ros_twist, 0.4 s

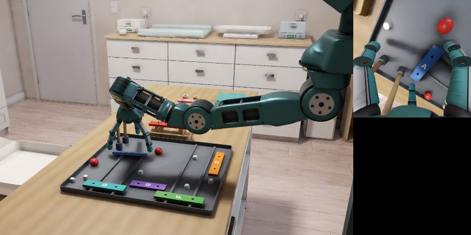R 678 -105 823, 1 -9 -100, -13 99 -9, 148, tips 0 -83 153, 72 41 152, -71 41 153. Base. Camera 207 997 1366, 25 -90 -35, -96 -27 0

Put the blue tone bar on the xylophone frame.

twist: {linear: {x: 0.000, y: -0.001, z: -0.042}, angular: {x: 0.00, y: 0.00, z: 0.00}}
gripper: {position: 0.133}
thumb: {thumb_x: 0.000, thumb_y: 0.022, thumb_z: 0.000}
index: {index_x: -0.017, index_y: -0.011, index_z: 0.000}
middle: {middle_x: 0.016, middle_y: -0.010, middle_z: 0.002}
cmd_vel: {linear: {x: 0.000, y: 0.000}, angular: {z: 0.000}}
